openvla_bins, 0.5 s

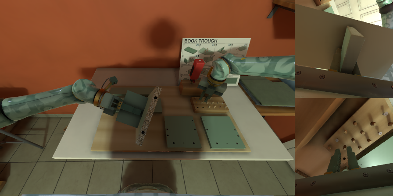R 304 3 602, -1 64 77, 86 40 -32, 17. L -36 51 414, 93 36 5, 10 -11 -99, 15. Base. Head 0 50. Camera 554, 0 -64 -77

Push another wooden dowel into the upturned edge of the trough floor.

128 128 128 128 128 128 39 131 133 132 67 116 85 0 128 128 128 128 128
